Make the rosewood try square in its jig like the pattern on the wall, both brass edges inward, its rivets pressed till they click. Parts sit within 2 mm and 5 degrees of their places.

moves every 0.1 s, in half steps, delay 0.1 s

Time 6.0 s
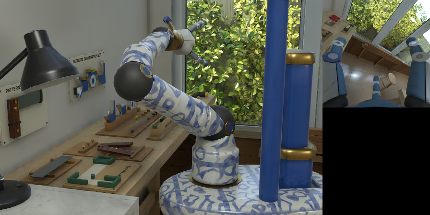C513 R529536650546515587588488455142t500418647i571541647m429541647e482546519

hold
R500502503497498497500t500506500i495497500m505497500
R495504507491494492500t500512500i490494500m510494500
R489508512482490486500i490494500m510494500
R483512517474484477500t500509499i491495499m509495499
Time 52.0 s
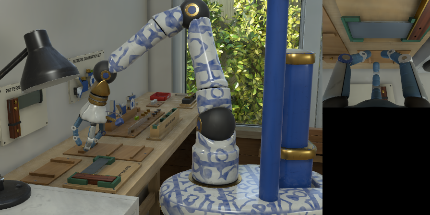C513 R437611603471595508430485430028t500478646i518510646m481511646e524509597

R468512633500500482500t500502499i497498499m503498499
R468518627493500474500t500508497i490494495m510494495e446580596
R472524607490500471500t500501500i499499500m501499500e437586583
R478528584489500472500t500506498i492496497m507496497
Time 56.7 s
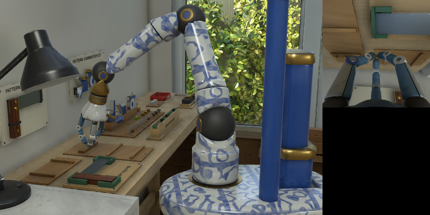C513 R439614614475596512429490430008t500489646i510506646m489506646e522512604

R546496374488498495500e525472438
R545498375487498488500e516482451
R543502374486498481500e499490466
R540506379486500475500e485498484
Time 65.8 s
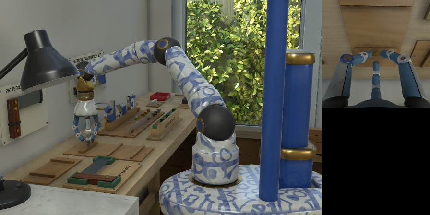C513 R430622652500600500428500431024t500480647i517510647m483510646e506540629

R501516501
hold
R500502500
hold
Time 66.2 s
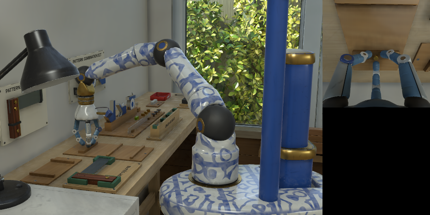C513 R431626652500600500428500431024t500480647i517510647m483510646e505541629

hold
Rt500503500i498499500m502499500
Rt500505500i496498500m504498500
hold
Rt500505500i496498500m504498500
Rt500505500i496497500m504498500
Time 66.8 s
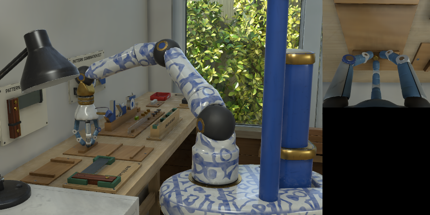C513 R431626652500600500428500431017t500484647i515508647m485508646e505541629

Rt500505500i496497500m504498500
Rt500505500i495497500m504498500
Rt500500499i495497500m501500500
Rt500503498i496498497m503498498
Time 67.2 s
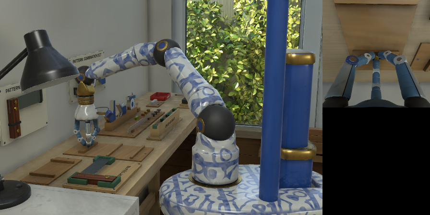C513 R431626652500600500428500431010t500488647i512506647m488507647e505541629

Rt500506497i492496495m508496496
hold
hold
Rm507496496
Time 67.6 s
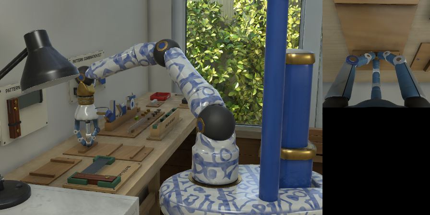C513 R431626652500600500428500431008t500489646i511505647m489506647e505541629

hold
hold
R500490500
R500480497501500501500
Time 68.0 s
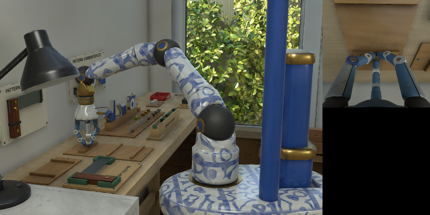C513 R431626652500600500428500431007t500489647i511505647m489506646e505541629

R503468482506500510500
R505460461513500518500
R510460427517500525500e560418453
R513468397517500528500e561412433
